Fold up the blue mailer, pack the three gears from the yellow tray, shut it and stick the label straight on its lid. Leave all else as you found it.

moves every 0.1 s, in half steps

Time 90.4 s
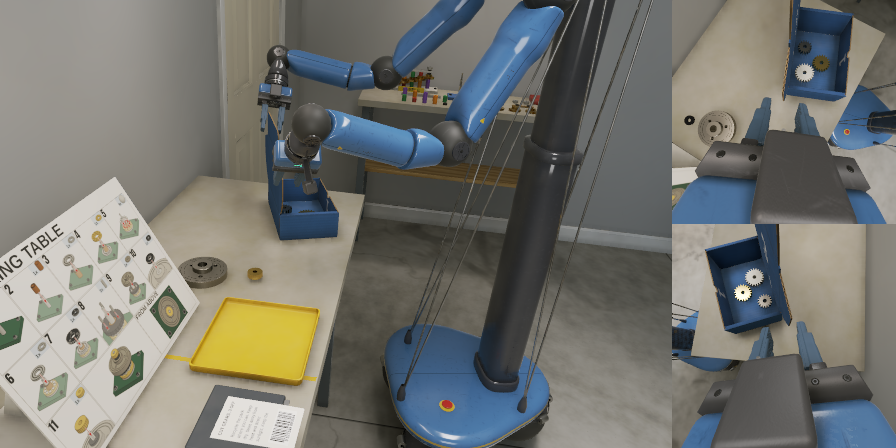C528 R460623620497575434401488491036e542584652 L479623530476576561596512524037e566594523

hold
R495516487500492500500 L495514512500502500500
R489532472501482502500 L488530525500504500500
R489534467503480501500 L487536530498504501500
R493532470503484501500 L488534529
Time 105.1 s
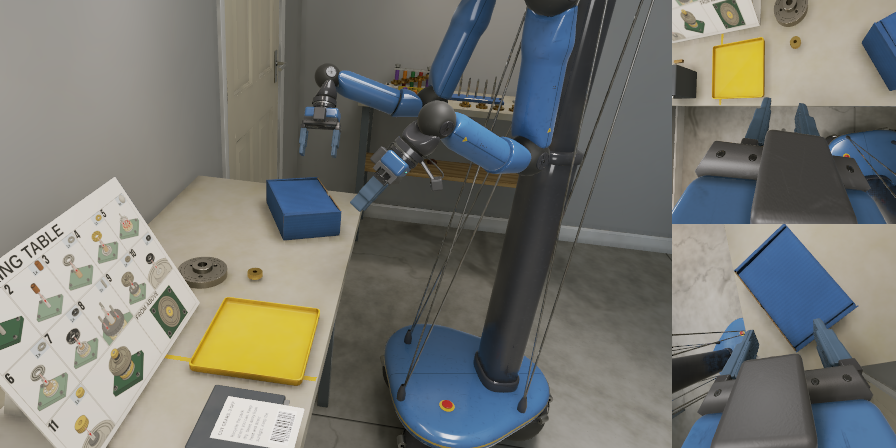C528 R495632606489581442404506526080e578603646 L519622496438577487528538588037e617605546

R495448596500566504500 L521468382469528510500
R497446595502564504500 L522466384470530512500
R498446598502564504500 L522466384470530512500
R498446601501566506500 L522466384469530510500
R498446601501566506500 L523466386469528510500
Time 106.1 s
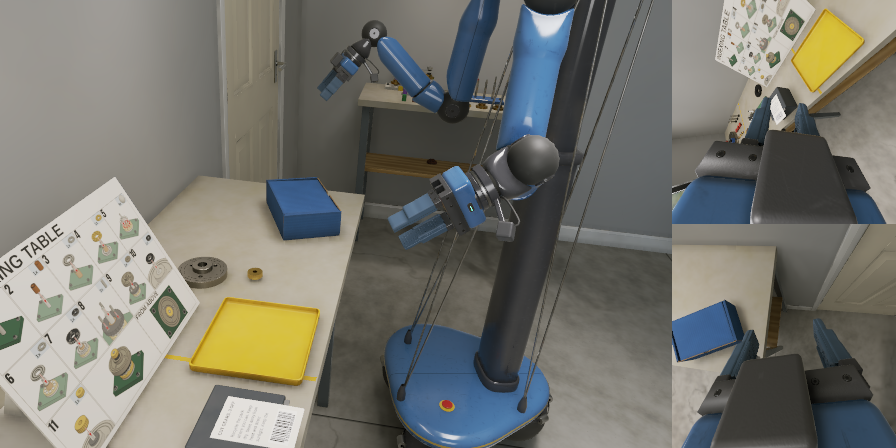C528 R495603662437578496494500600080e593605649 L531603432416554492550582526037e600600509

R505446602503564505500 L521466396472526511500
R506454588500554504500 L517472414475522509500
R506466570502542504500 L514480438482516505500
R503480539501524502500 L508488468490510503500
R500492513
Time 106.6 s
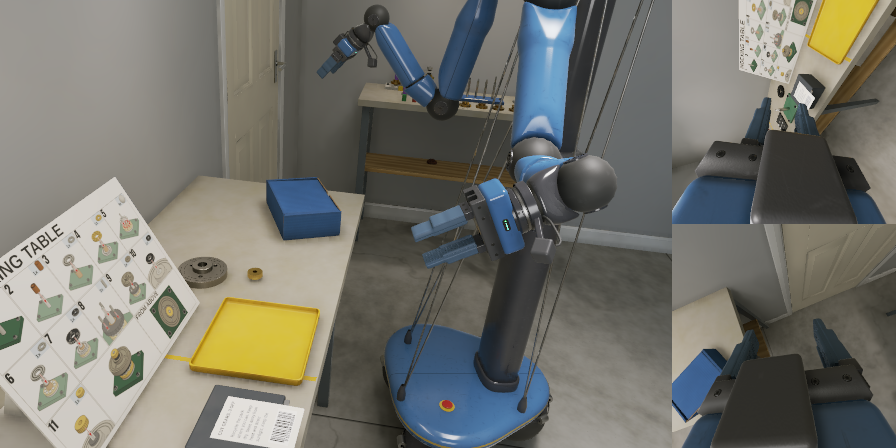C528 R496592682439576524537500593080e586604652 L536596412411547499547589501037e600589489

L500500500
hold
hold
B498503498
B496508495
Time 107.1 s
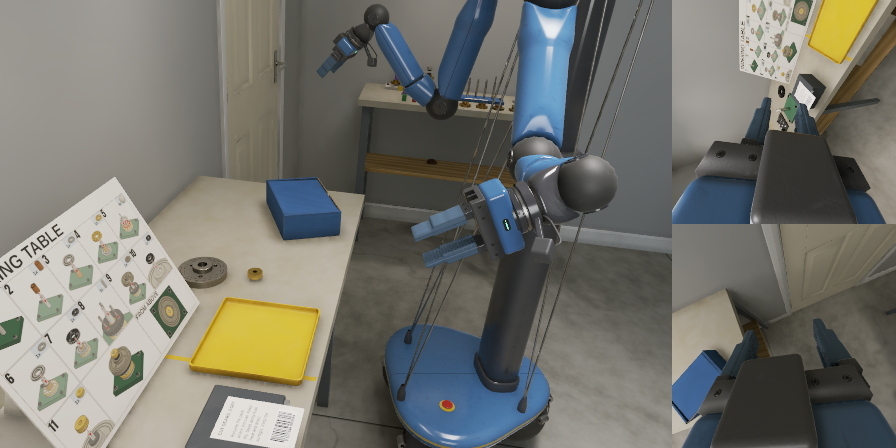C528 R496592682439576524537500593080e586604652 L535596412412547499547588501037e600589488

B492515492
B489521489
B487526486
B485530484
B483533482
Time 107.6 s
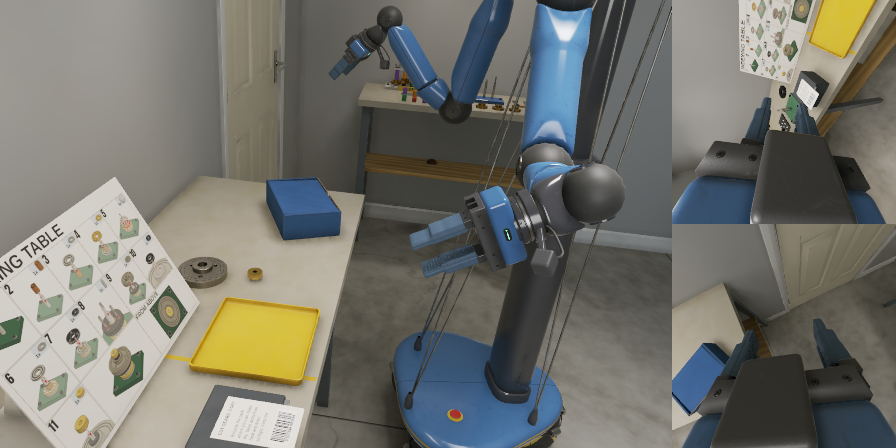C528 R507592676440576527542500591080e596604642 L534596404412547503547588498037e602589478

B482536481
B481538479
B480539479
B480539479
B481538479
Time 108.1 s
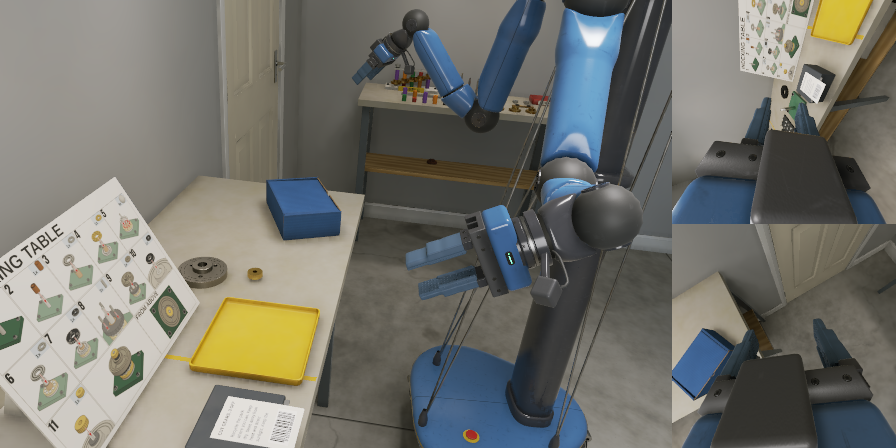C528 R526592665443576532549500587080e611604623 L531596391412547510546588495037e605589459

B482537480
B482535481
B484531483
B487526485
L500498504 B489522488
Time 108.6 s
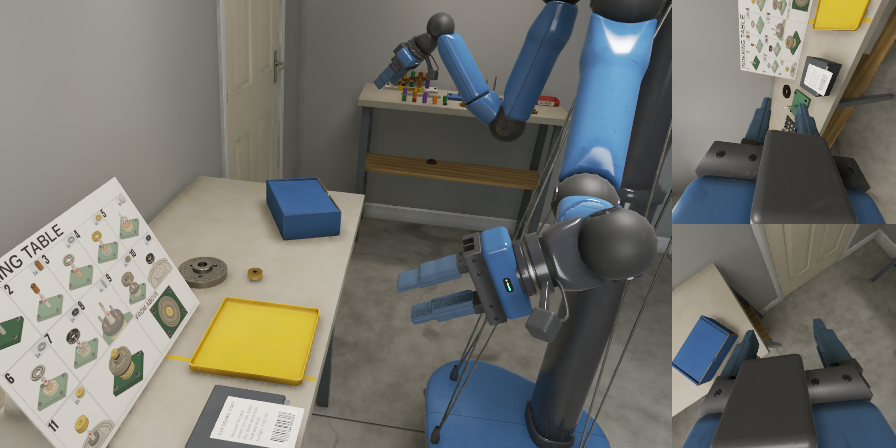C528 R542592653445575536555500584080e624604606 L527596380413547516546588492037e605589443

B491517491
B494511494
hold
hold
R498504505
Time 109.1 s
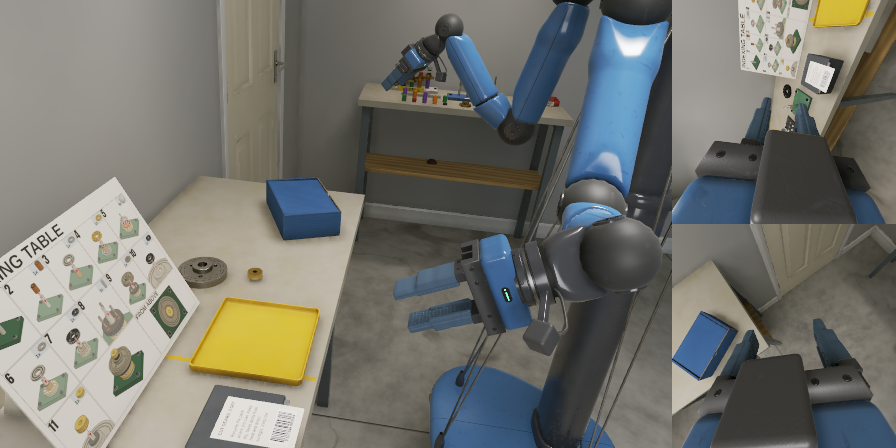C528 R546592649446575537556500583080e627604601 L526596377413547518546588491037e606589439

hold
hold
hold
hold
R502502499 L502504499
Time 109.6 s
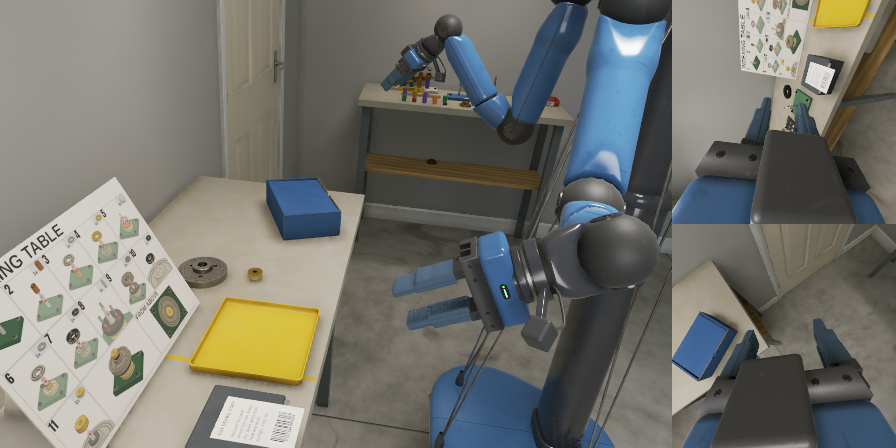C528 R546592650446576537556500583080e627604601 L526596377413547518546588491037e606589439

R499514503e500514500 L499512503e500514500
R499528503e498528501 L499524503e500528500
R498538501e500538500 L499536503e500538500
R500544500e505540497 L500546500e500540500
R502548499e507542496 L501550497e501540502
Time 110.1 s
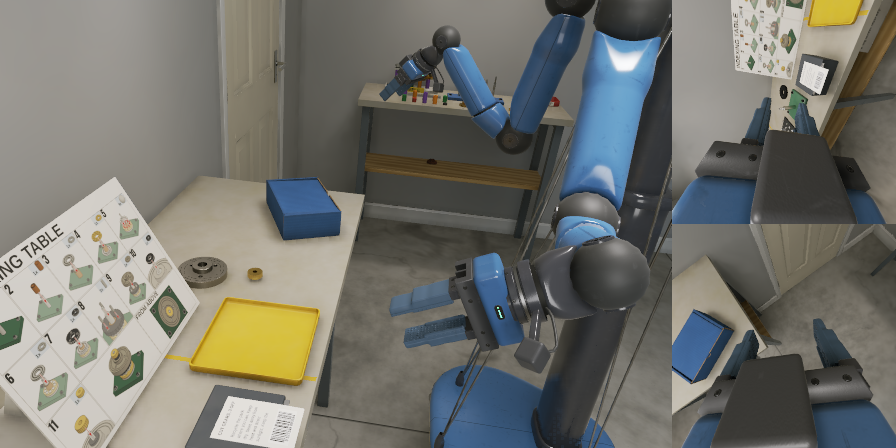C528 R546601650446576537556500583080e628612601 L526605378413547518546588491037e606597439

R502542499e502540499 L501542497e500540500
R500540500e500540500 L500540500e500540500
R500538500e498540501 L501536502e500540500
R500538500e498540501 L501538502e500540500
R498538501e498540501 L500538500e500540500
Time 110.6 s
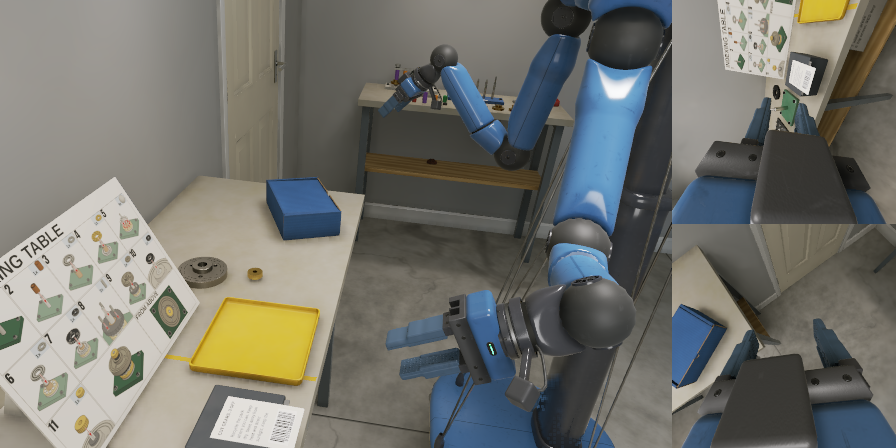C528 R546613650446576537556500583080e628623600 L526617377413547518546588491037e606608439

R500540500e500540500 L500540500e500540500
R500538500e500540500 L500540500e500540500
R500536500e498540501 L500538500e500540500
R500538500e500540500 L500538500e500540500
R501540502e500540500 L500538500e500540500
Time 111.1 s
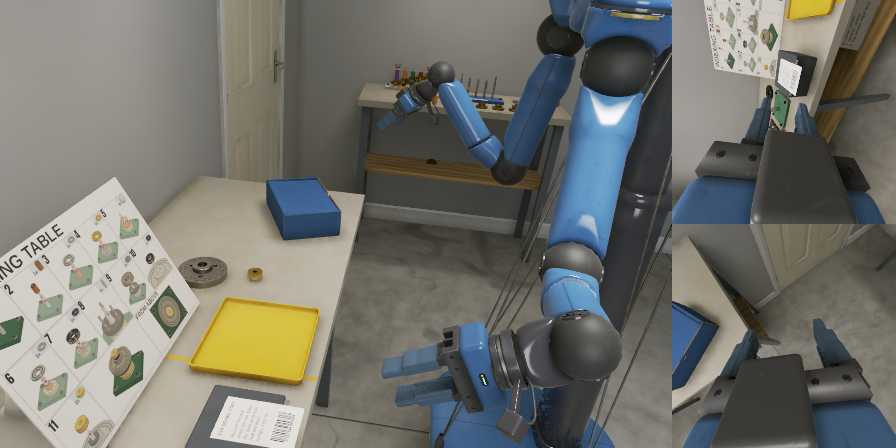C528 R546624650446576537556500583080e628634600 L526628377413547518546588491037e606619439

R501540502e500540500 L500540500e500540500
R500538500e500540500 L500538500e500540500
R500532500e495538503 L500532500e499538498
R500522500e491534505 L500520500e498532496
Re493518504 L500508500
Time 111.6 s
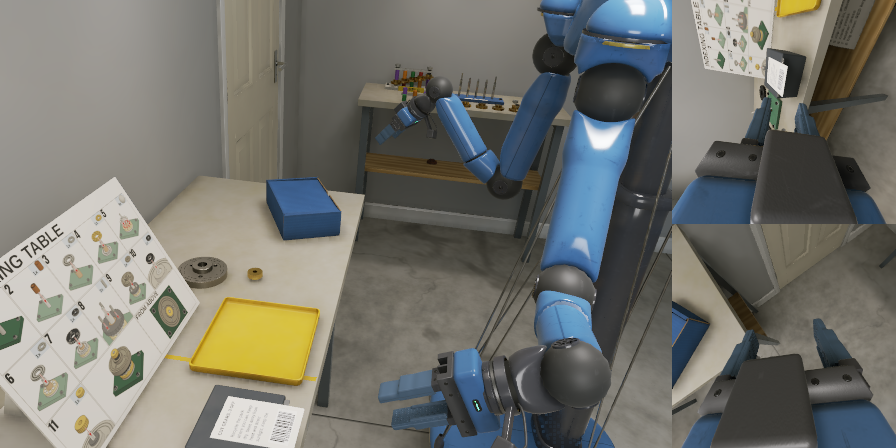C528 R546633650446575537556500583080e627645601 L526637377413547518546588491037e606630439

hold
hold
R502502499
hold
L498502501
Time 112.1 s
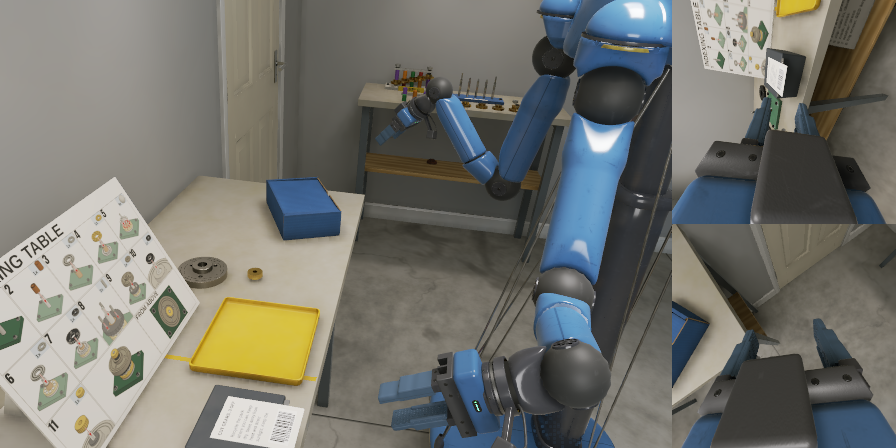C528 R546633650446576537556500583080e627645601 L526637377413547518546588491037e605630439

L482510501500498500500
L461518503
L441526504500496500500
L429530504500494500500
L434528504500494500500
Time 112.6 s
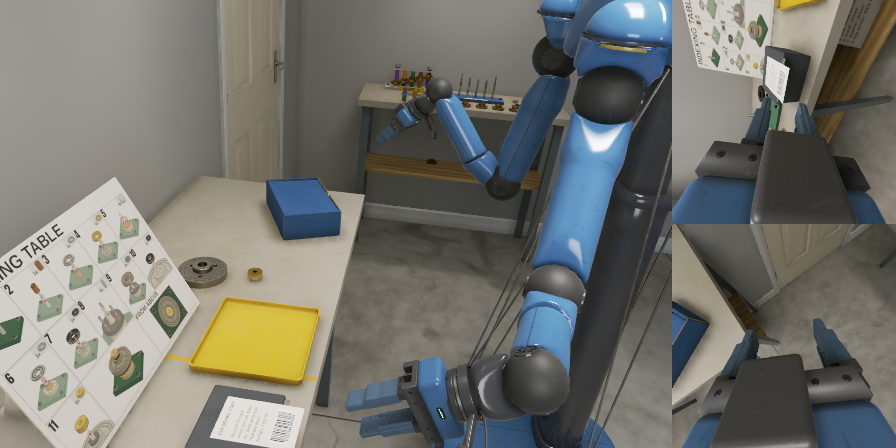C528 R546633650446576537556500583080e627645601 L514643378413547515546588492037e601629439

L449522502
L471512502500498500500
hold
hold
hold
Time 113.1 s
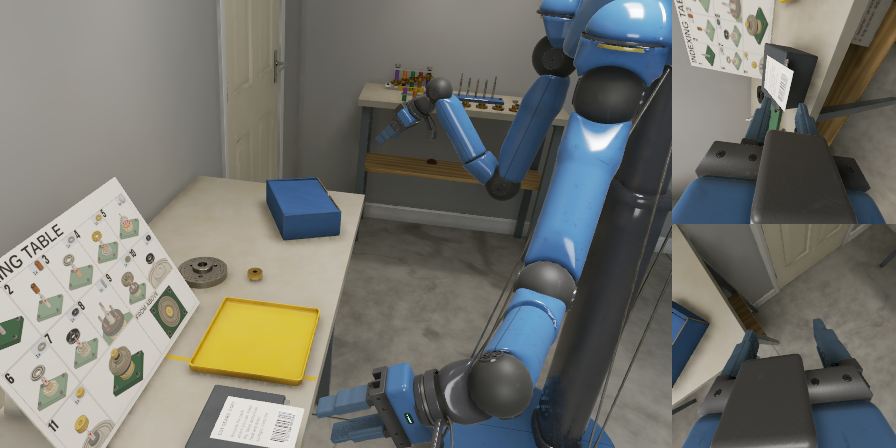C528 R546633650446576537556500583080e627645601 L507646378413547514546588493037e597628439

hold
hold
L481510503500498500497
L463518506500498500496
L456520508
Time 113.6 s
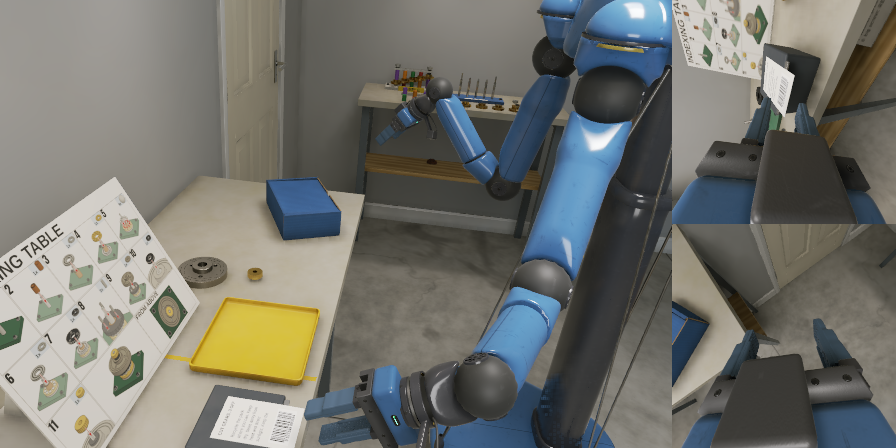C528 R546633650446576537556500583080e627645601 L501648379413547513546588493037e596627439

L458518507
L467514506
L473508505500500500468
L485502501
hold
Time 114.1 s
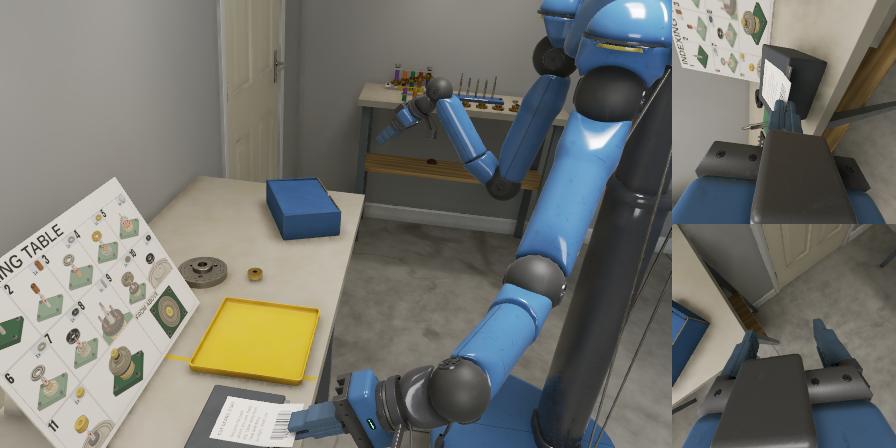C528 R546633650446576537556500583080e627645601 L495650380412546513546589493002e592625438

hold
L499510503
L507492501
L520470499
L534444495
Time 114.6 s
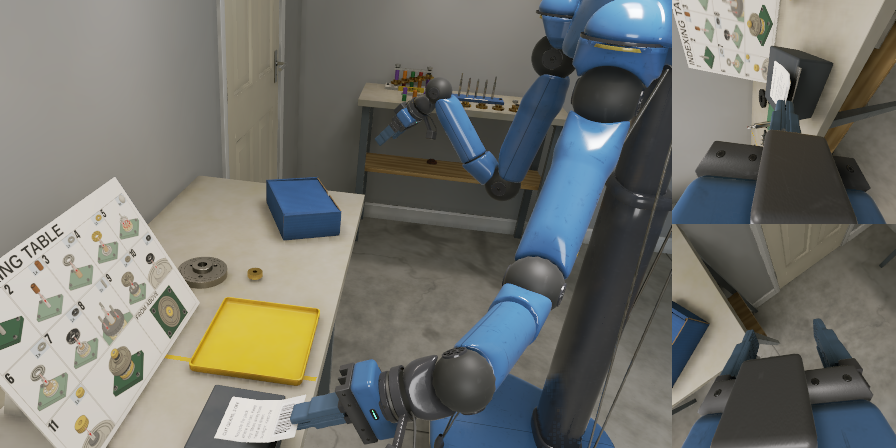C528 R545633650446576537556500583080e627645601 L497645380413547513546588494000e592626439

L544432497
L540436503
L533450514500500500500
L520470533500498500500
L507484555500496500500
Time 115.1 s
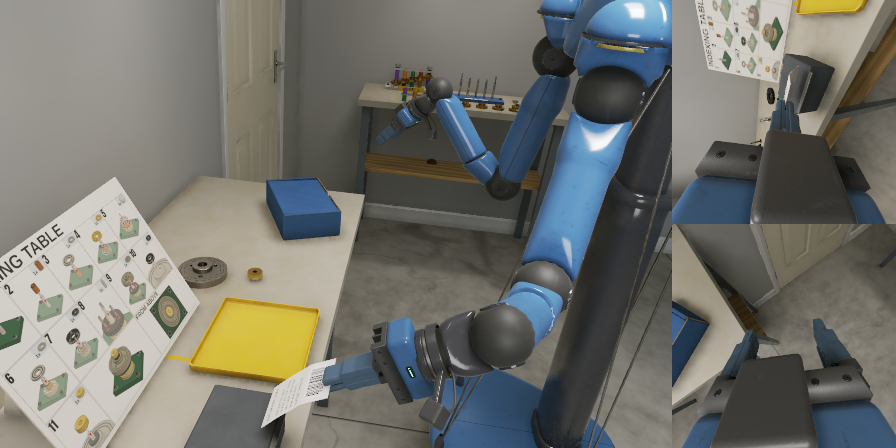C528 R546633650446576537556500583080e627645601 L506632385412547511547588494000e597629441

L497494583500496500500
L493498606500494500500
R501500502 L491498618501492502500
L492498620501494502500
L492500620500494500500
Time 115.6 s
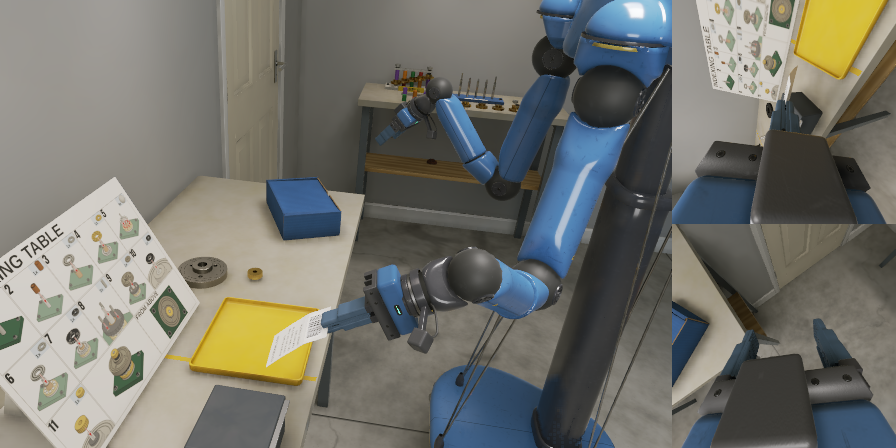C528 R546633650446576537556500583080e627645601 L504631415412547506547588497000e603640462

L491502618500492500500
L491502618500494500500
L492500620500494500500
L492498620501494502500
L492500620501494502500
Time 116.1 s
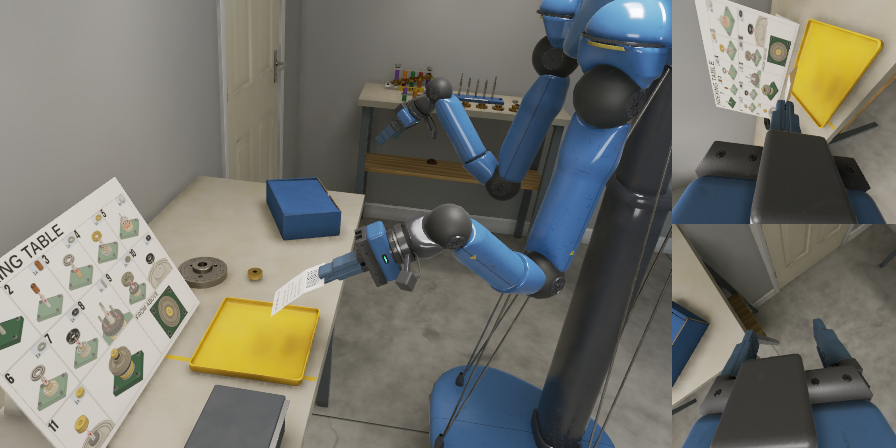C528 R546633650446576537556500583080e627645601 L502632449412547499547588500000e613646480

L491500618500492500500
L491500618500492500500
L492500620500494500500
L492500620502494499500
L491500618503494501500
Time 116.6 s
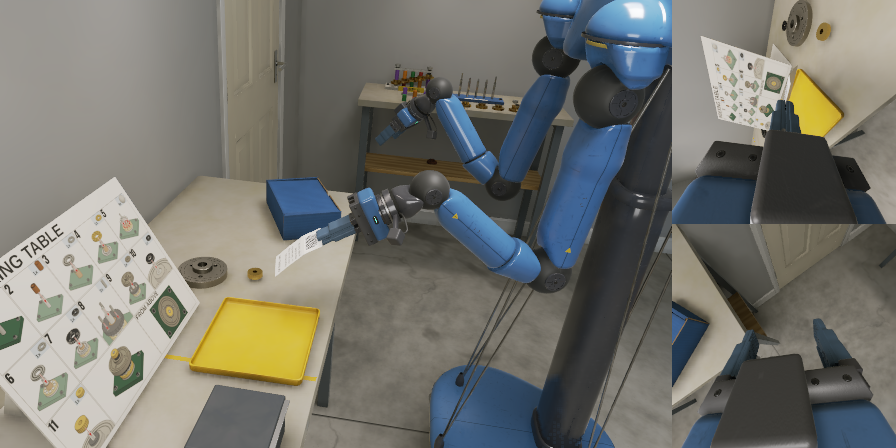C528 R546633650446576537556500583080e627645601 L499632482412547492547588504000e619646487

L491502618500494500500
L492502620500492500500
L492500620500492500500
L492498620500494500500
L492500620500494500500
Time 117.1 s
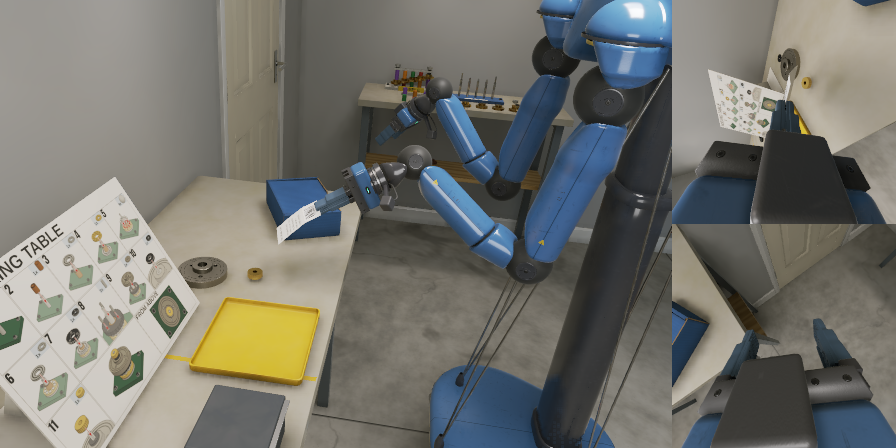C528 R546633650446576537556500583080e627645601 L497632516413547486546589507000e611645493

L492500620500494500500
L490500621502494499500
L492500620502494499500
L492500620500492500500
L492500620500492500500
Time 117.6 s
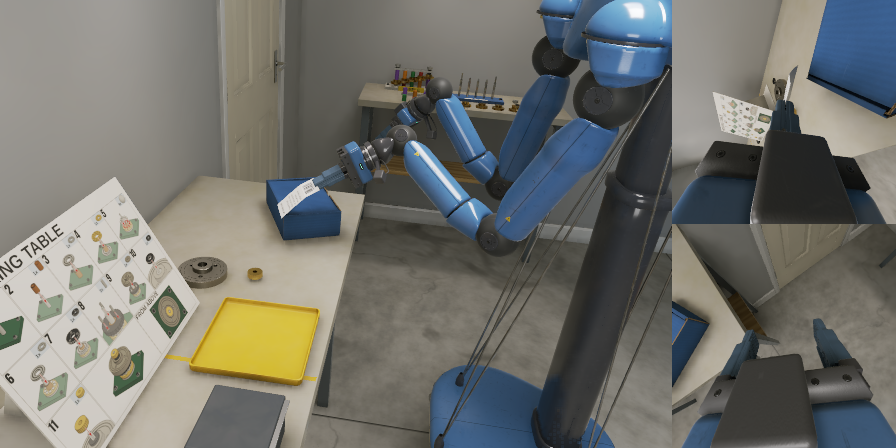C528 R546633650446576537556500583080e627645601 L495632550414546479545589511000e599640510

L493500617500494500500
L493500617500494500500
L494500615502494499500
L494500594502496499500
L496500568500496500500
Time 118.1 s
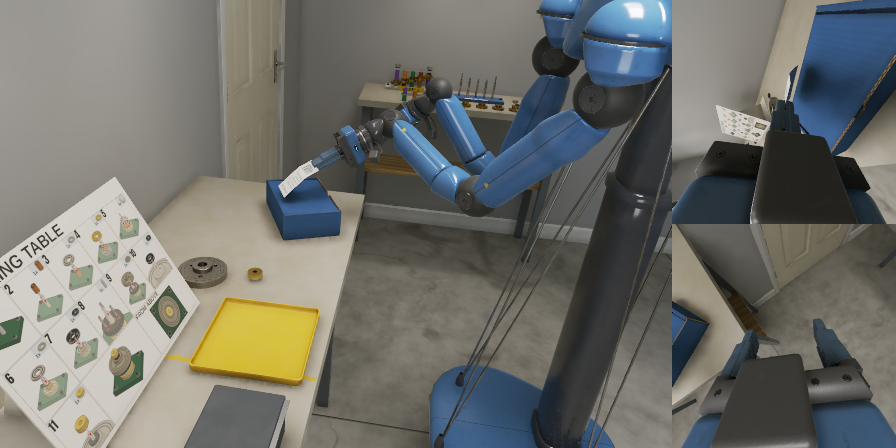C528 R546633650446576537556500583080e627645601 L493632579415546474544589514000e590627532

L498500535
hold
hold
hold
L500500500
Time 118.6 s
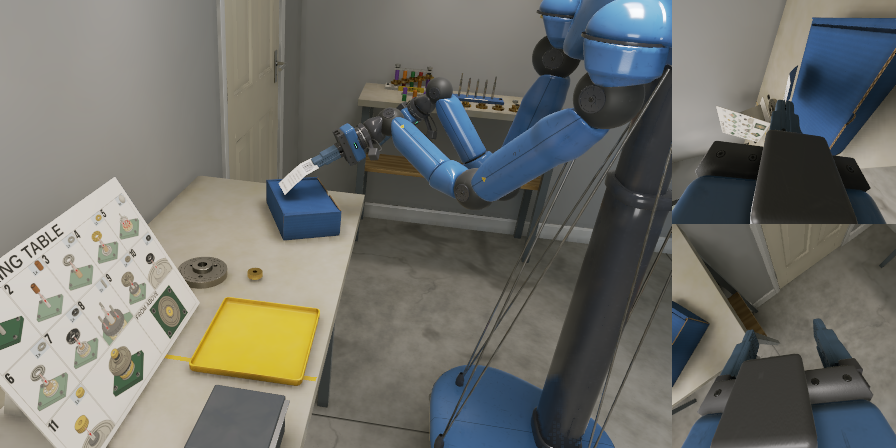C528 R546633650446576537556500583080e627645601 L493632582416546473544589514000e589624536

hold
L504506500
L511520499
L512526498
L508524498
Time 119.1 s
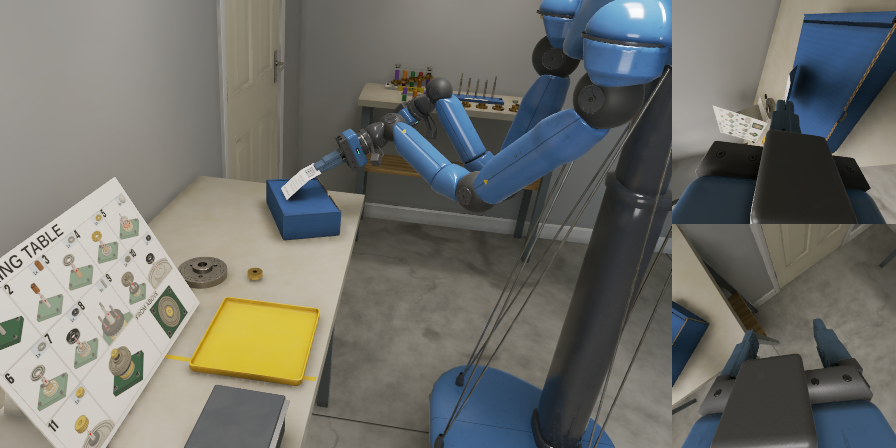C528 R546633650446576537556500583080e627645601 L495636582416546473544589514000e590625535

L504526500
L504528503
L505530502
L508530502
L510530501
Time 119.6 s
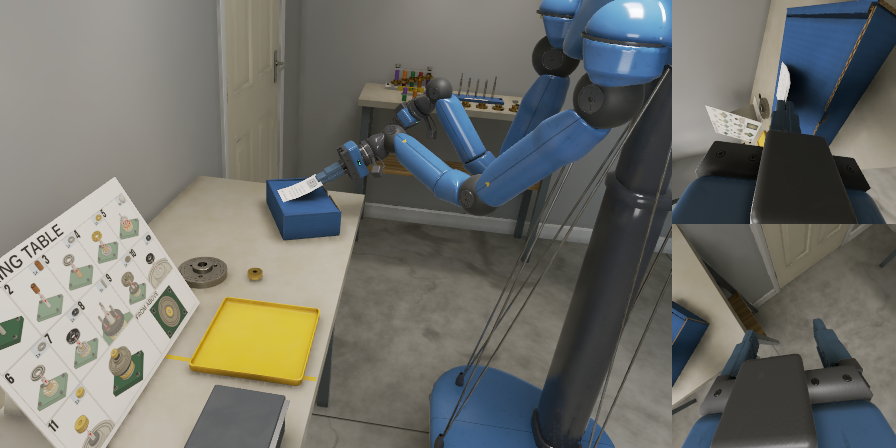C528 R546633650446576537556500583080e627645601 L496645583416546473544589514000e592626534

L510530501
L508524502500500500514
hold
hold
hold
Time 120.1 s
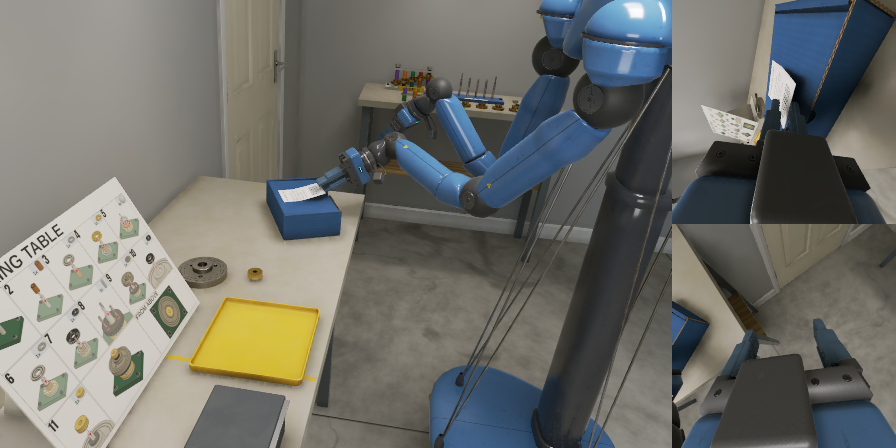C528 R546633650446576537556500583080e627645601 L497649583416546473544589514014e593627533

hold
hold
L508496502
L519494506
L527490508
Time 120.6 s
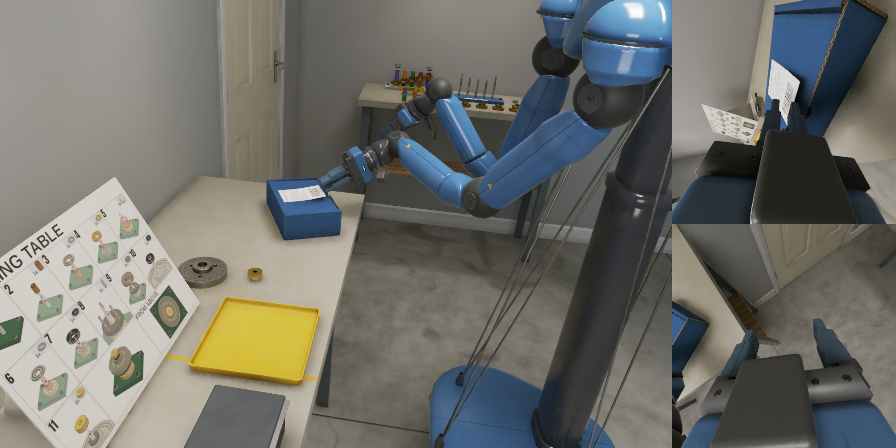C528 R546633650446576537556500583080e627645601 L500648584416546473544589514014e594628533

L530488509
L524492507
hold
hold
hold
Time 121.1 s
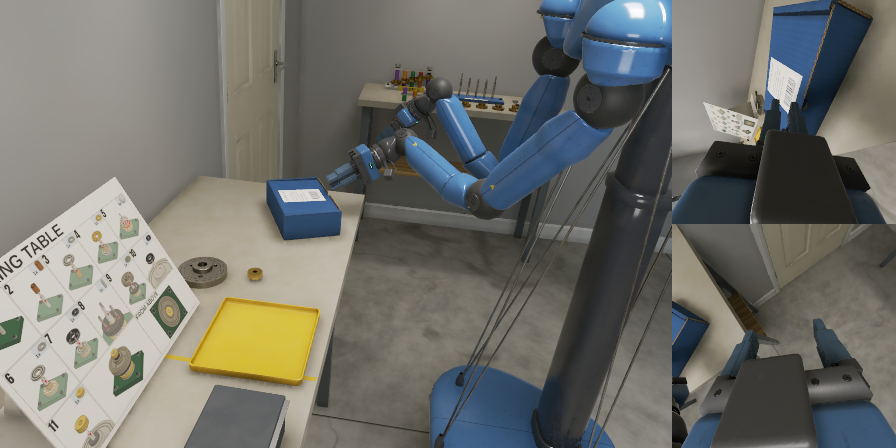C528 R546633650446576537556500583080e627645601 L504647585416546473544589514014e596628533

L479502495
L460506490
L455510488
L463512490502502499500
L476516493
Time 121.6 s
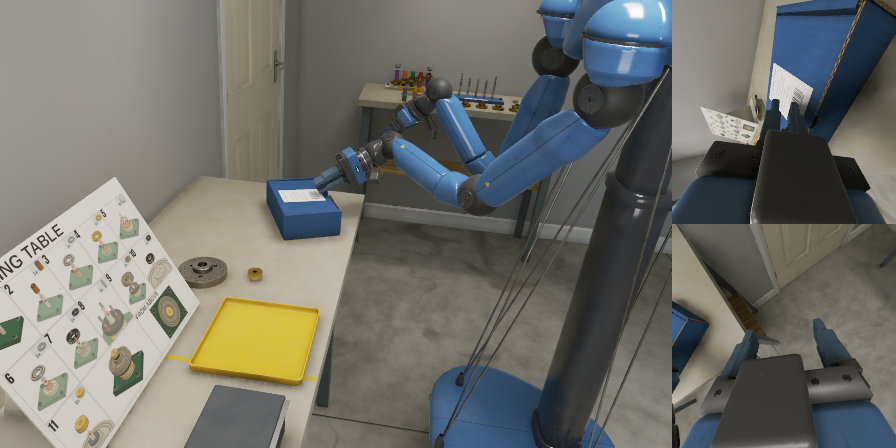C528 R546633650446576537556500583080e627645601 L494649582416547474545588514014e591627533

L489520497
L497512499
hold
L497496499
L492486498499500498500
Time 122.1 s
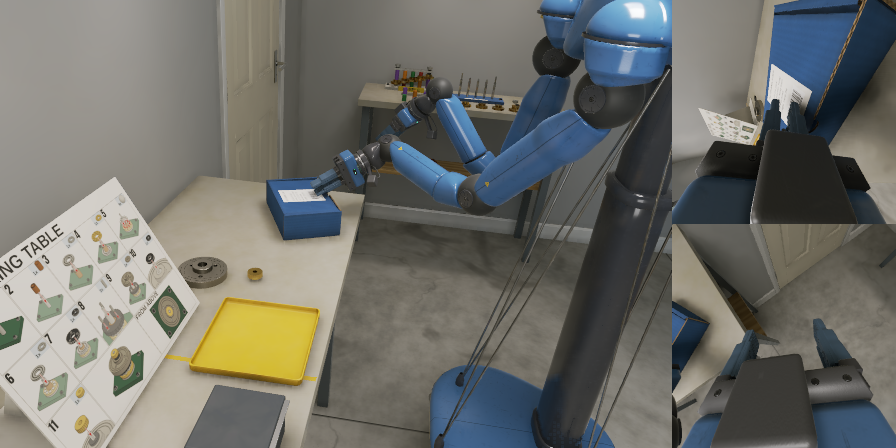C528 R546633650446576537556500583080e627645601 L493650582416547474544588514014e591626533

L477484492
L467488490
L467496488
L471502488
L481512494
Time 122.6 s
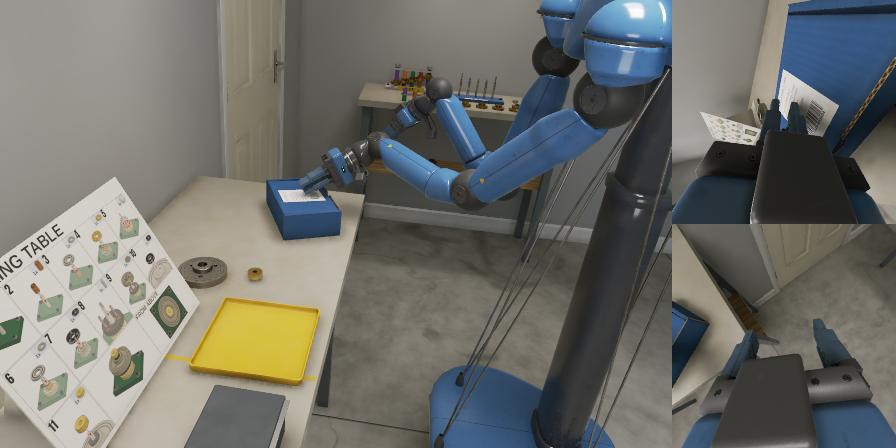C528 R546633650446576537556500583080e627645601 L485649580416547474545588514014e586624534

L490518499
L497514499
L499504498
L498496496
L493486495
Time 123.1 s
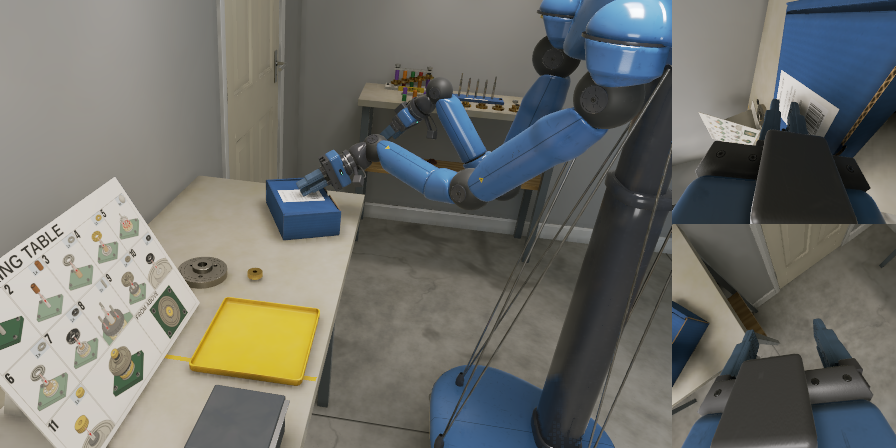C528 R546633650446576537556500583080e627645601 L484650579416547474545588514014e585623534

L478484493
L468490492
L467496490
L472502490
L481512494
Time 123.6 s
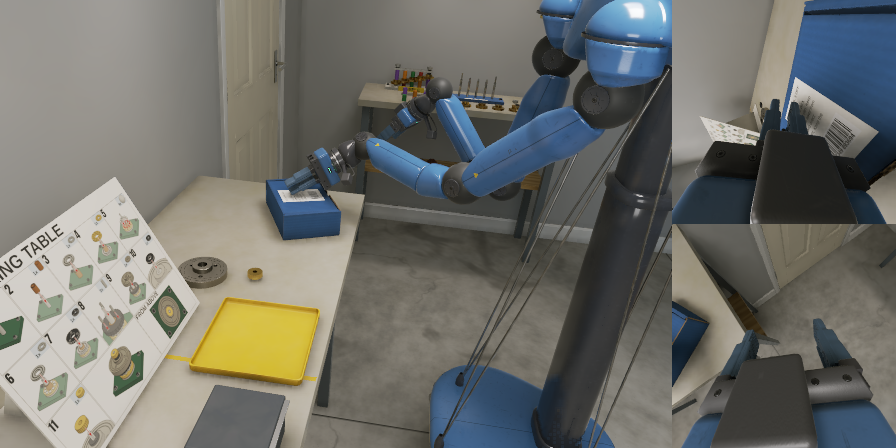C528 R546633650446576537556500583080e627645601 L476649577416547474545588514014e581620534

L491518496
L496512497
hold
L499494498
L496484497
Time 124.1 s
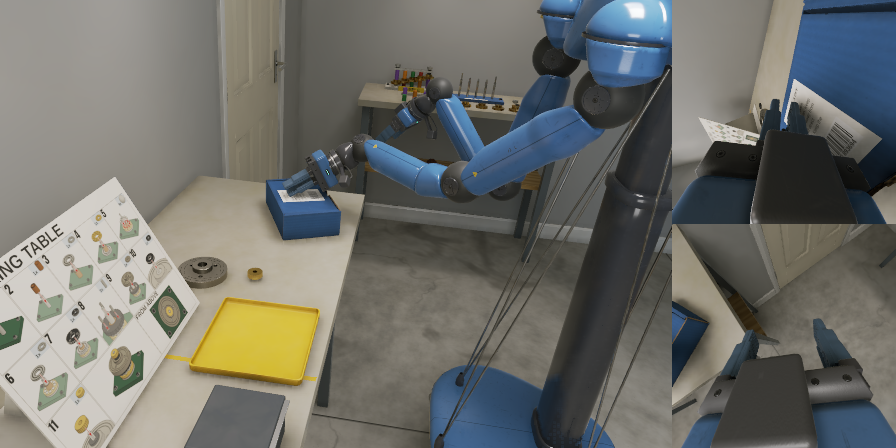C528 R546633650446576537556500583080e627645601 L475649577415547474544588514014e580619534

L497484499
hold
hold
hold
hold
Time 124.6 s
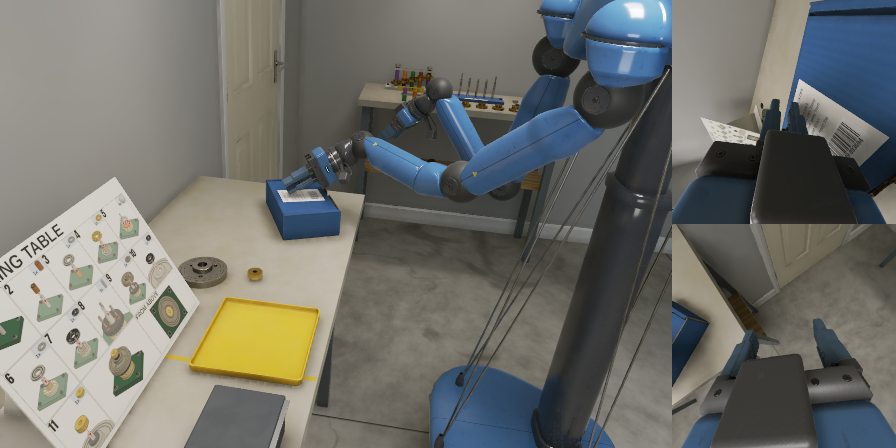C528 R546633650446576537556500583080e627645601 L475648576416547474545588514014e580619534

hold
L514486488
L532470476500500500540
L547458466500500500540
L559452457500500500540
